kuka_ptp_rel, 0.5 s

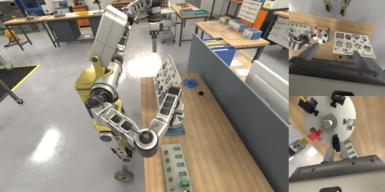R joints 87 40 -85 108 -91 93 -10, 420 -141 1035, 0 0 -100, 97 -22 0, 20. L joints 158 20 -114 79 150 -107 55, 329 90 1393, 0 0 -100, 0 100 0, 110. Torso joints 485. Base. Camera 325 -647 1688, -8 74 -67, 100 4 -7

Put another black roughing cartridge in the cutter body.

R: PTP_REL {A1 -0.76, A2 0.03, A3 -0.43, A4 0.00, A5 -0.82, A6 -0.69, A7 -0.05}
R: GRIP(0.0)
